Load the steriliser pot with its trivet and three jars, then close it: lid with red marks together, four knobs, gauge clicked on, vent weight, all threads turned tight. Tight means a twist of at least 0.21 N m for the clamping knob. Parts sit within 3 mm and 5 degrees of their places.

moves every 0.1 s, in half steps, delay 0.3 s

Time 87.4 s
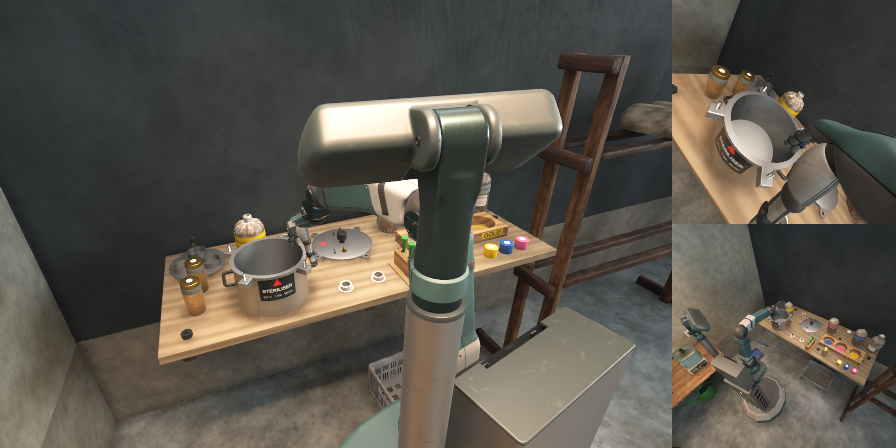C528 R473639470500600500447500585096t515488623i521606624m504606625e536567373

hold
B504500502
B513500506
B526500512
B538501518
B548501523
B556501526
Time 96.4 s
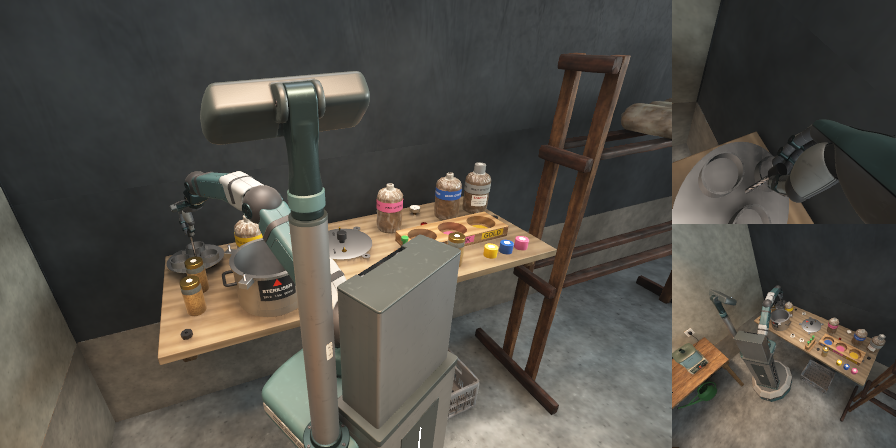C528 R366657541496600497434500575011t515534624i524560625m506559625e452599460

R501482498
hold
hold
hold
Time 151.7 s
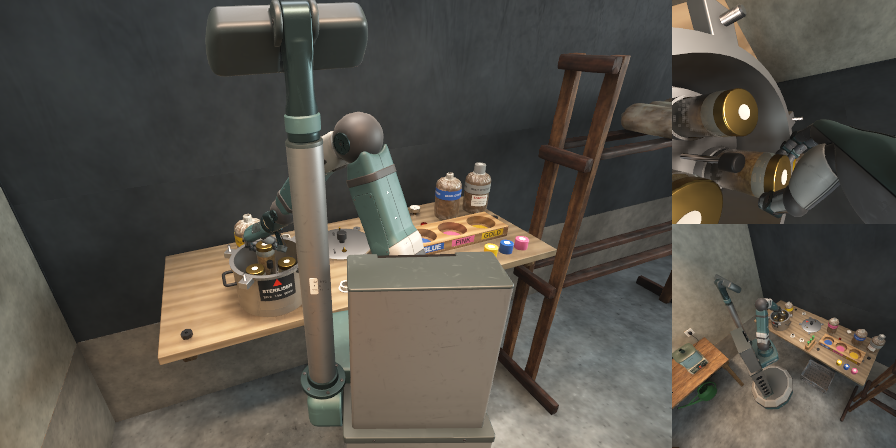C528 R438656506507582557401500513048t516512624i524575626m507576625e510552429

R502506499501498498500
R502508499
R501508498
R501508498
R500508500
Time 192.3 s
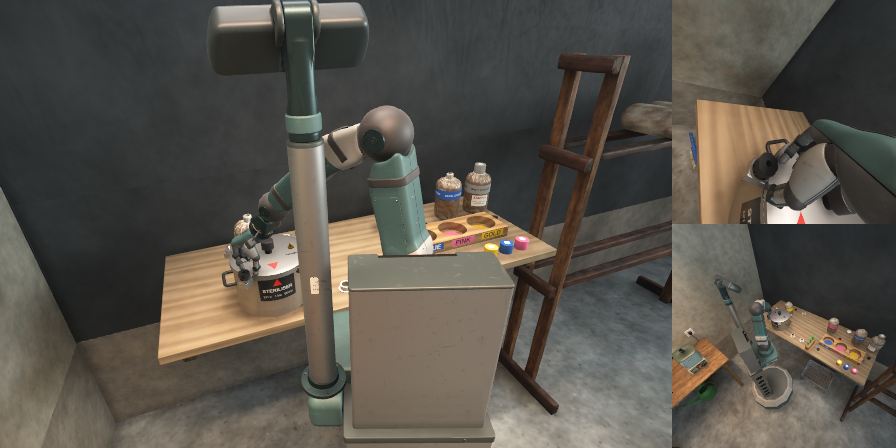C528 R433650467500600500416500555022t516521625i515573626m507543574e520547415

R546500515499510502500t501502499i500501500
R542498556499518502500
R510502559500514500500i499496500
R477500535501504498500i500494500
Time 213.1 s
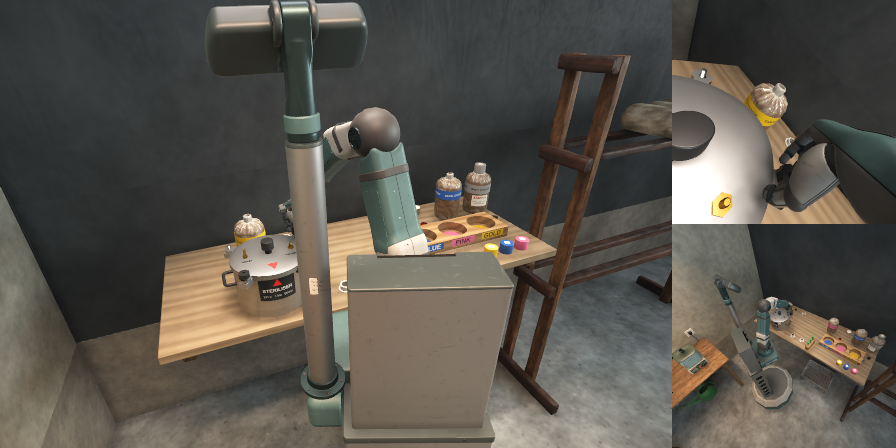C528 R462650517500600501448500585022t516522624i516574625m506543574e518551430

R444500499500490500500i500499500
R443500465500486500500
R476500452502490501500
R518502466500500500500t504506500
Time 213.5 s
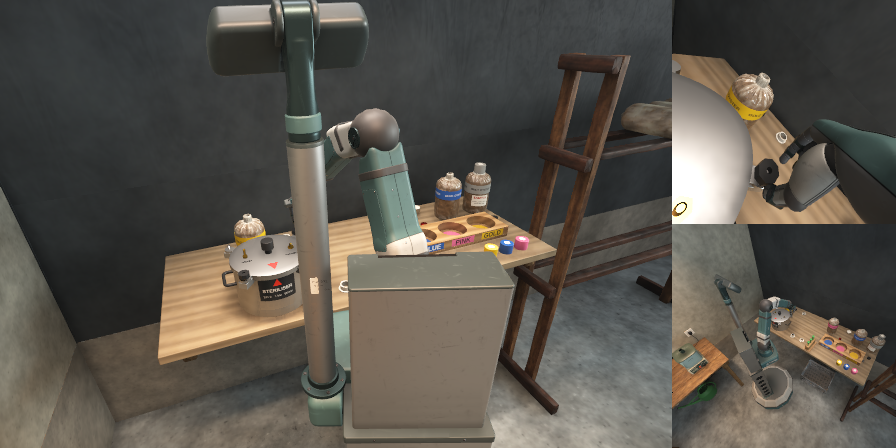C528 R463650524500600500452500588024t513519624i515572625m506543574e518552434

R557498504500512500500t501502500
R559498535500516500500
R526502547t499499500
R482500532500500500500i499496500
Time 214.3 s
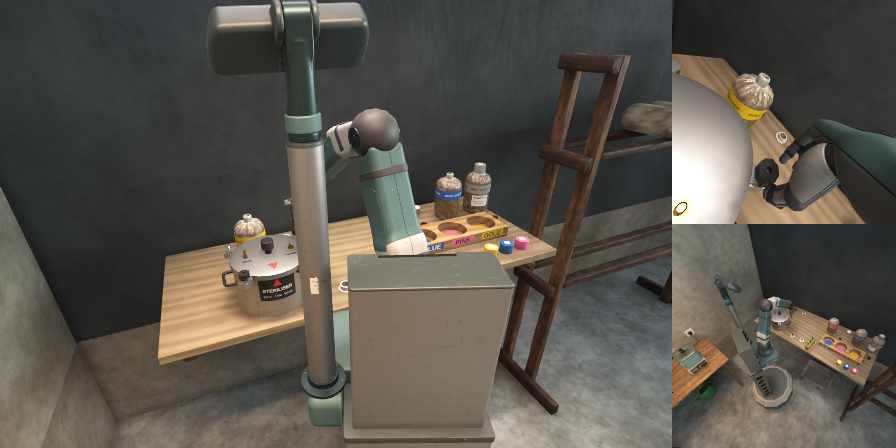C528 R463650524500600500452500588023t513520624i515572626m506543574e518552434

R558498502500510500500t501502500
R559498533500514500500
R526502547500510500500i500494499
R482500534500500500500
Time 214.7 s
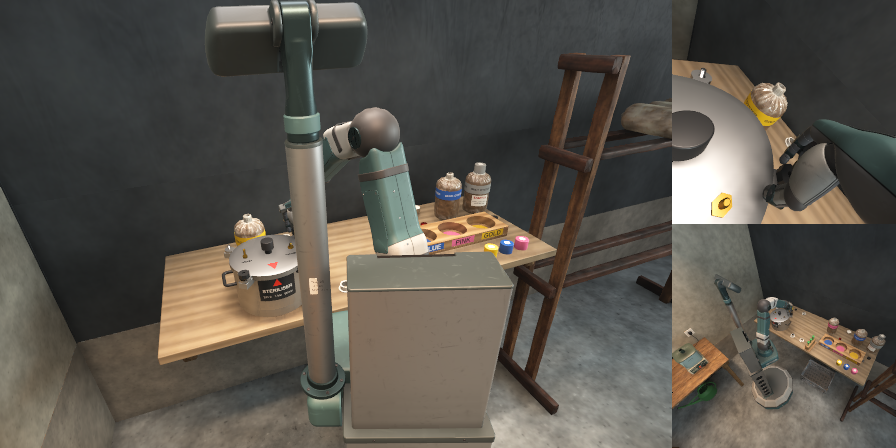C528 R462650517500600500448500586022t516522625i515574626m506543574e518551431

R444500499500490500500
R443500467500486500500t500499500
R474500451t506505500
R518500466500500500500t504506499
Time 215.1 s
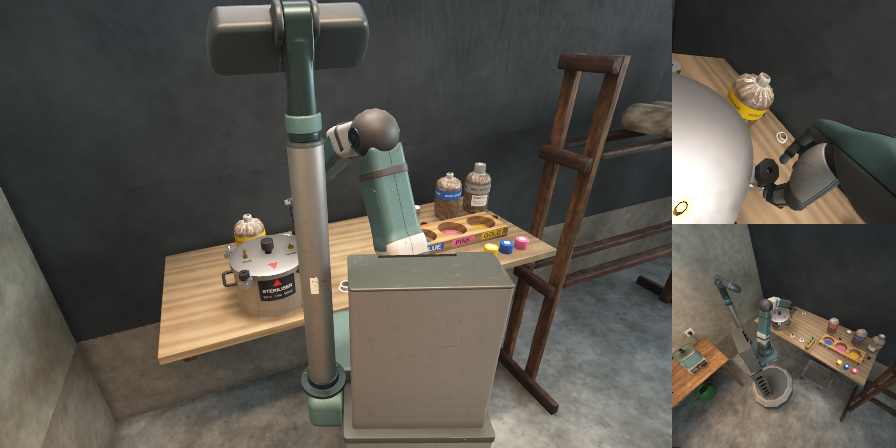C528 R463650524500600500452500588023t513520625i515572625m506543574e518552434

R557498504500510500500t501502499
R559500535500514500500
R526502547500510500500
R484500533500500500500t499499501
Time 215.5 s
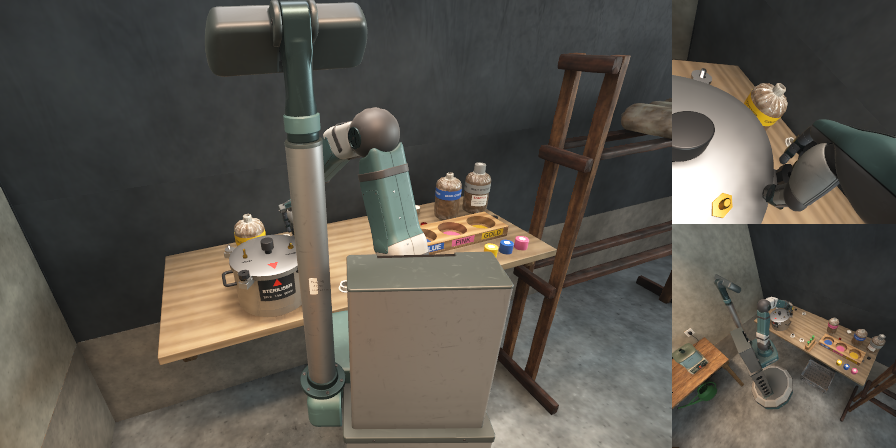C528 R462650517500600500448500586021t516522624i515574625m506543574e518551431

R447500497500490500500
R441500467500486500500
R474500451500490500500t505505500
R518502466500500500500t504506499
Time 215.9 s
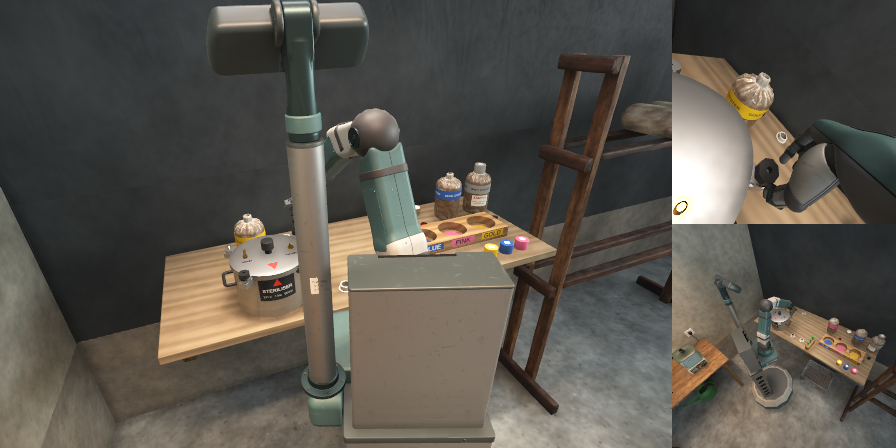C528 R464650524500600500452500588023t513520624i515572625m506543574e518552434

R557498504500512500500t501502499
R559500535500516500500
R526502547t500499500
R484500533500500500500
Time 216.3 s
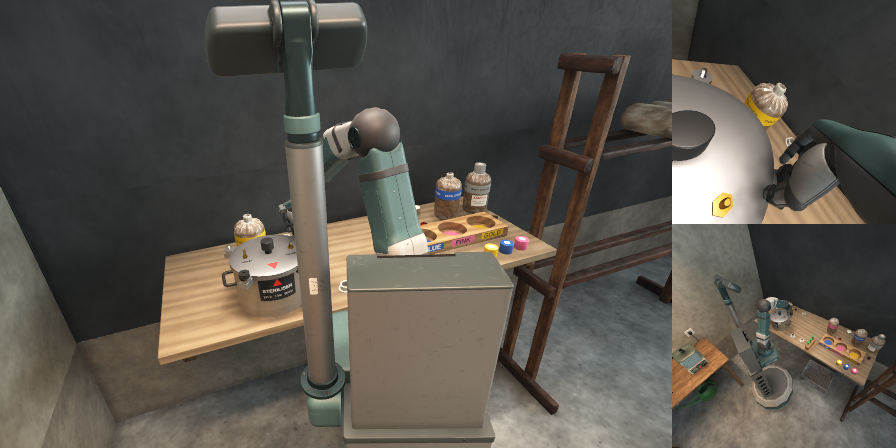C528 R462650517500600500448500586021t515522624i516574625m506543574e518551431

R445500497500490500500
R441500467500486500500
R474500453502490501500
R520500466500500500500t504505500
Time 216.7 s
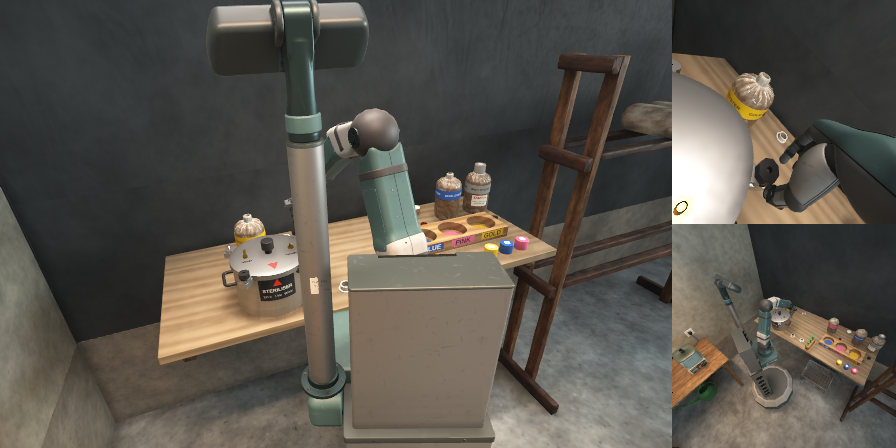C528 R464650524500600500452500588023t513520624i515572625m506543574e518552434

R558498502500512500500t501502500
R559500533500514500500
R526502547500510500500t499500500
R484500535500500500500
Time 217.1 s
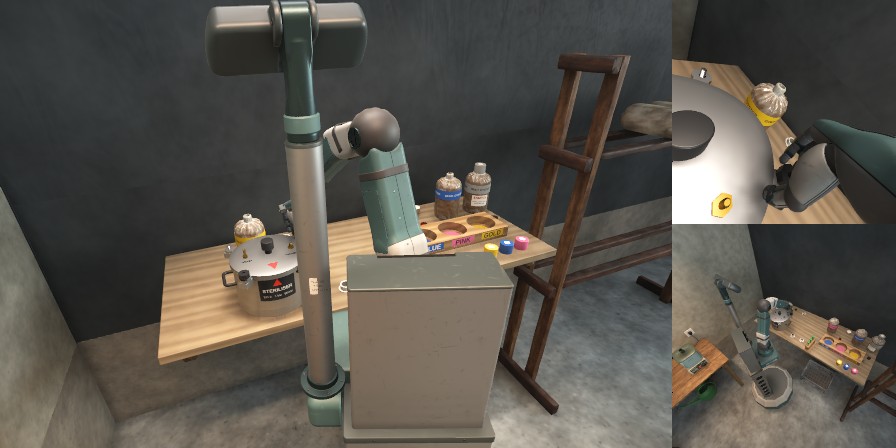C528 R462650517500600500449500586022t516521624i516574625m506543574e518551431

R446500499500490500500i500499500
R441500467500486500500
R474500451500490500500t506505500
R518500466500500500500t505506500
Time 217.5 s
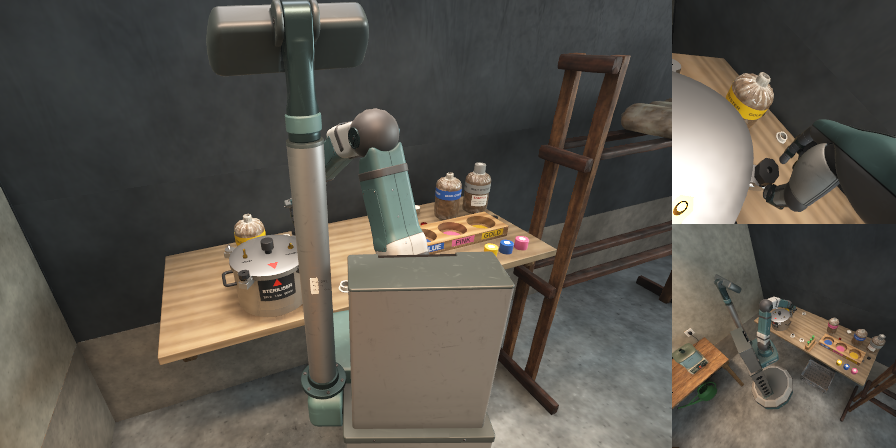C528 R464650524500600500452500588023t513520624i515572625m506543574e518552434

R557498504500510500500t501502500
R563500526500514500500t499500500
R542502520500510500500t499499500
R517498507500504500500i500495500
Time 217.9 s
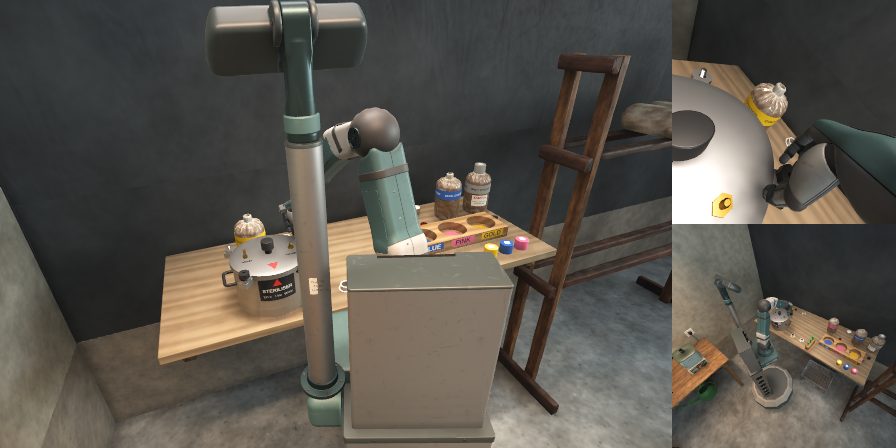C528 R462650517500600500448500586022t516522624i516574625m506543574e518551431

Ri500499500
R501502502
hold
hold
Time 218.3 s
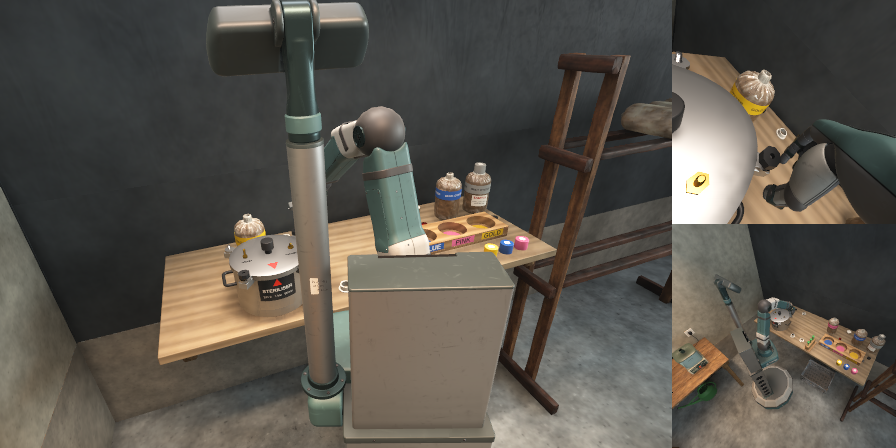C528 R469650521500600500453499589021t515522624i515572625m506543574e520550430

R490500520
R474500534
R449500511498492499500
R435500471500486500500
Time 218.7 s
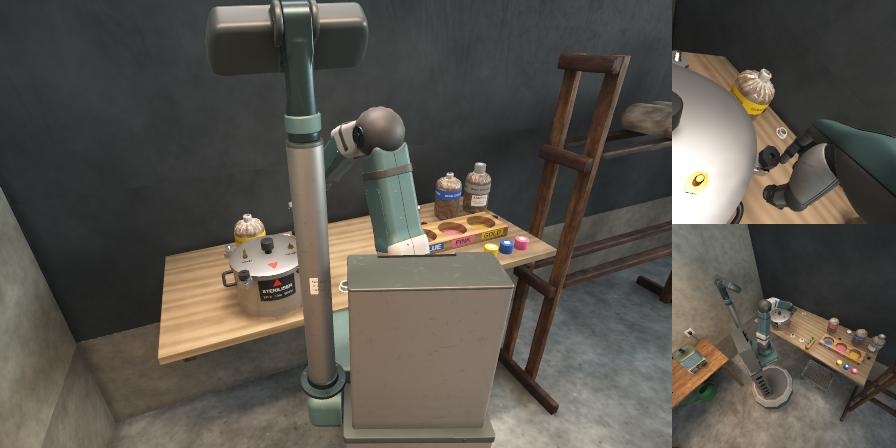C528 R469650521500600500454500589022t515521624i515572625m506543574e520550431

R462498452502488501500
R504500457t506506500
R548500491500508500500t502503500
R565498527499516502500
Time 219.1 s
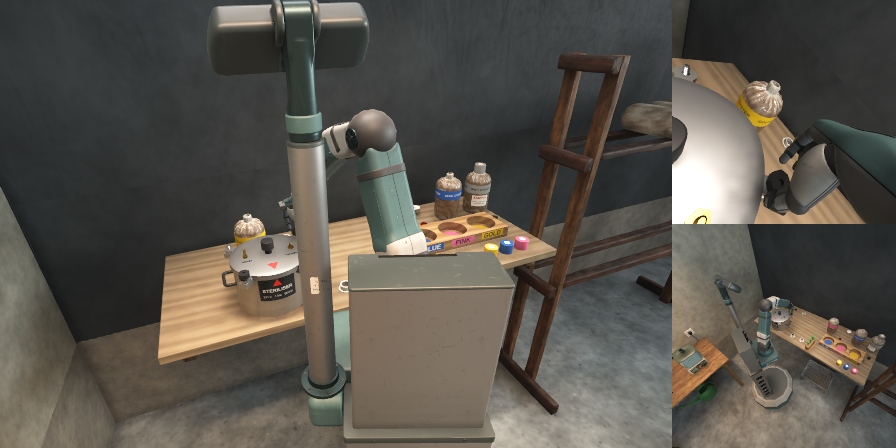C528 R459650521500600500448500585025t512518625i515572625m506543574e516552434

R537502546498514499500t499500500
R496500543498504499500i499495500
R456500510500492500500
R437500472502484501500i500499500
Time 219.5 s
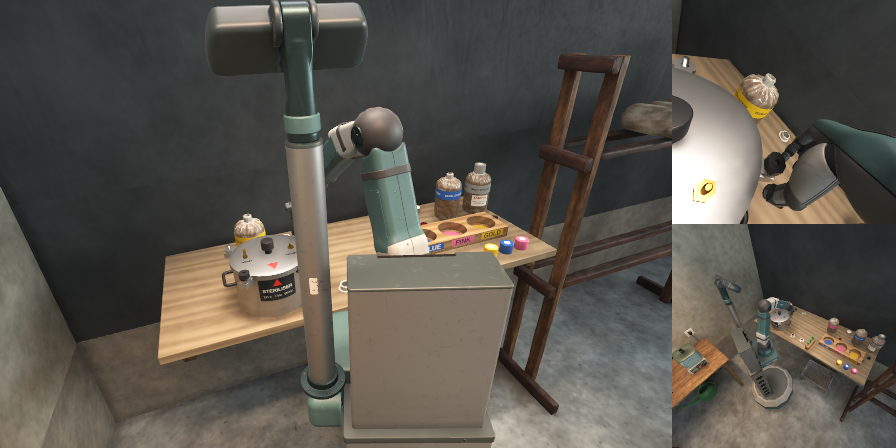C528 R467650521500600500453500588022t516522625i515574626m506543574e519550431

R464500452502488501500
R504500457500498500500t506506500
R548500493500508500500
R567498529500516500500t501501500
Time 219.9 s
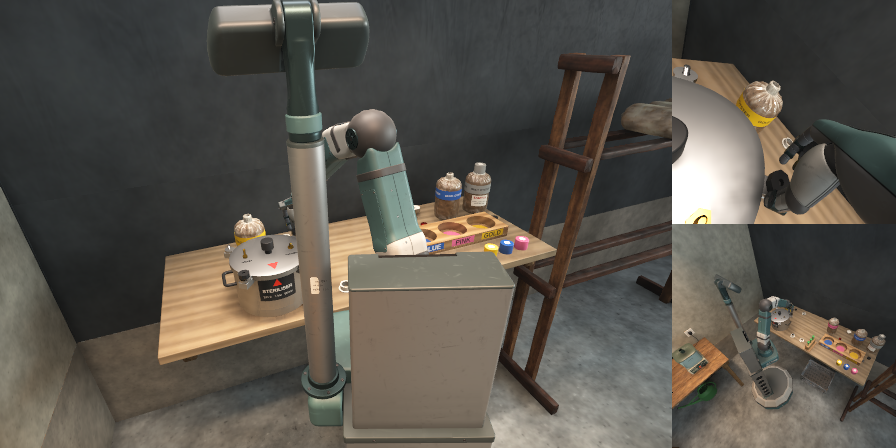C528 R459650521500600500448500585025t512518625i515572626m506543574e516552434

R537502546498512499500
R497500541
R454502508500492500500
R435500473500484500500
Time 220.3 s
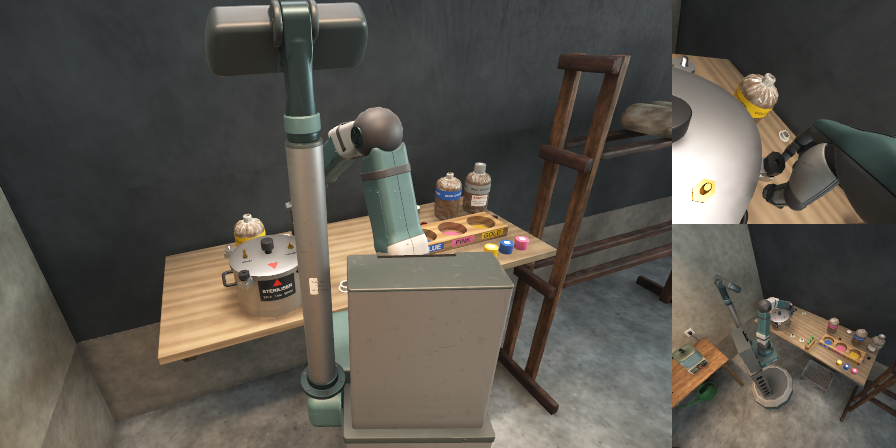C528 R467650521500600500453500588022t516522625i515574626m506543574e519550431

R463498454502488501500
R505500460
R548500491500508500500
R565500527498516499500
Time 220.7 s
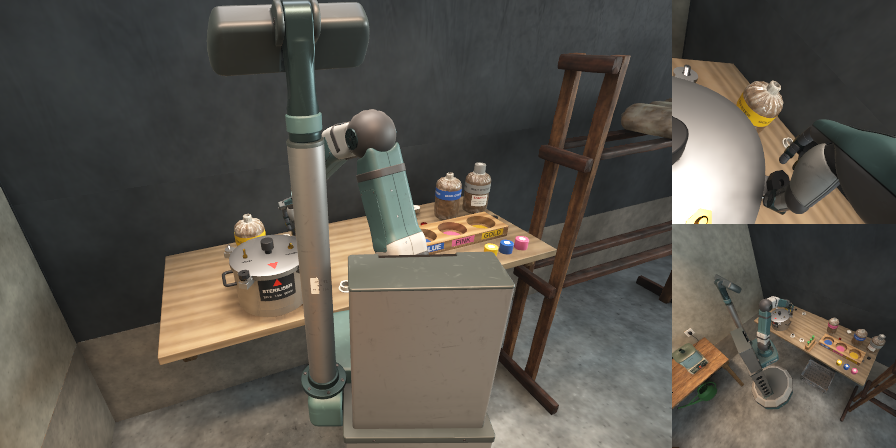C528 R458650521500600500448500585025t513518625i515572626m506543574e516552434

R537502546498512499500
R496500543i500495499
R456500508500492500500i500499500
R437500472500484500500
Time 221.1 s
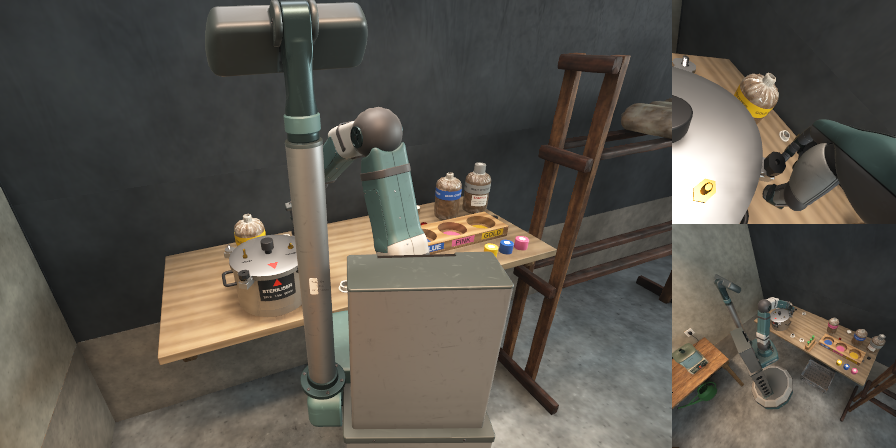C528 R467650521500600500453500588022t515521625i515574626m506543574e519551431

R463500454
R503500459
R546500490500508500500
R565498527500516500500
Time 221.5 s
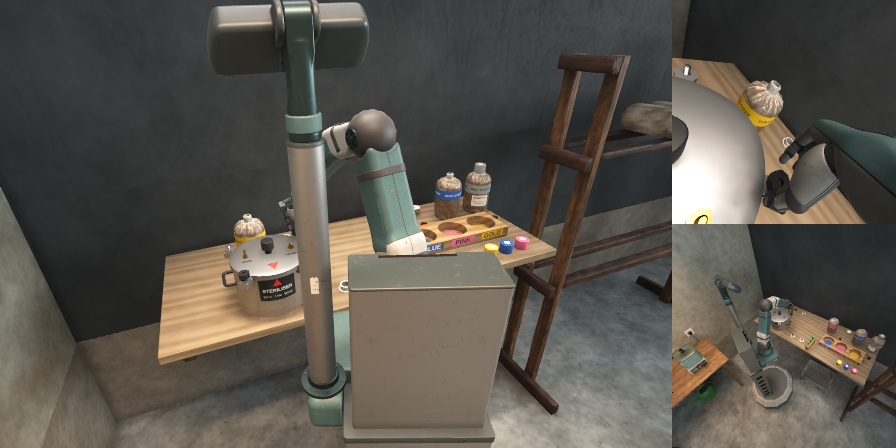C528 R459650521500600500448500585025t513518625i515573626m506543574e516552434

R537502546
R496500543i500495499
R456500510500492500500
R437500472502486501500i499500500
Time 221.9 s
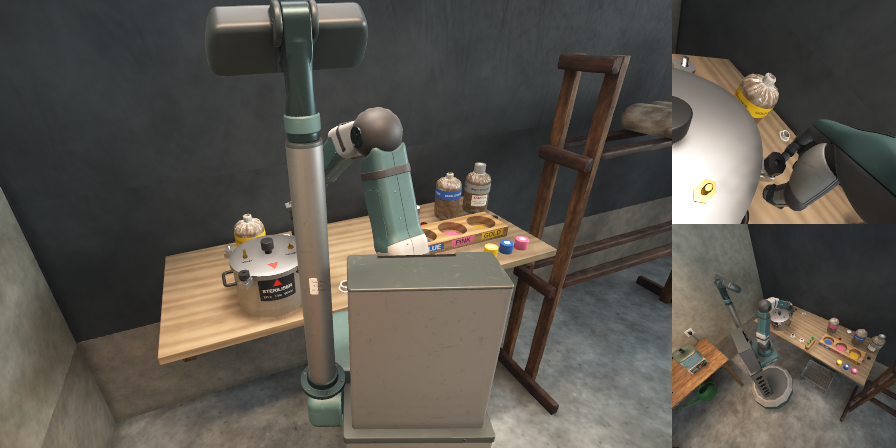C528 R467650521500600500453500588022t515521625i515574626m506543574e519551431

R464500452502488501500
R504500457500496500500t506506499
R548500493500508500500t501502500
R567498527500516500500i500499500
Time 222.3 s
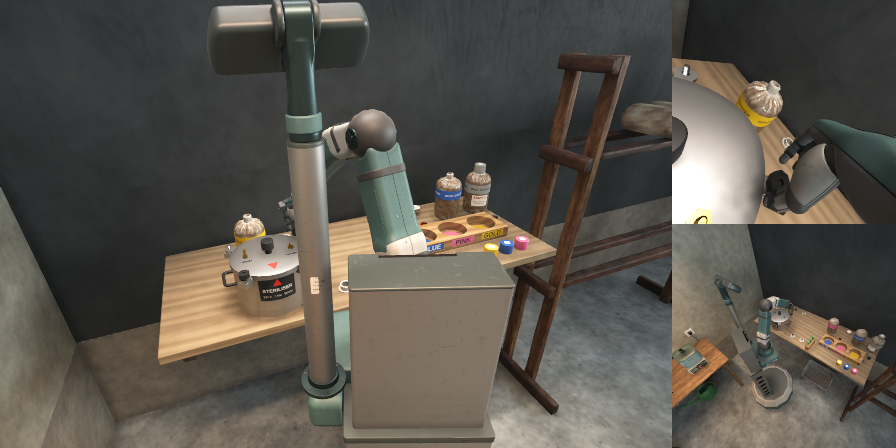C528 R459650521500600500448500585025t513518625i515572625m506543574e516552434

R537502546498512499500
R494500542i500495499
R454500510500492500500i500499500
R437500472502484501500
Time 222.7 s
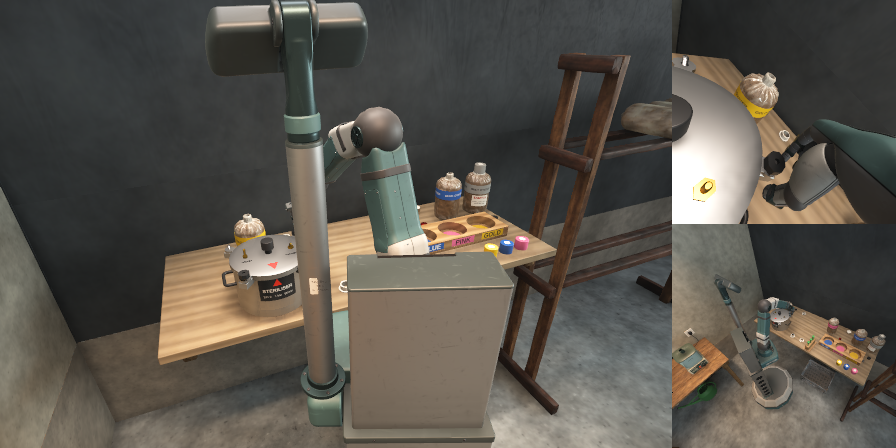C528 R467650521500600500453500588022t515521625i515574626m506543574e519550431

R464498452502488501500
R504500457500498500500t506506500
R548500493500508500500t502502500
R565500529500516500500
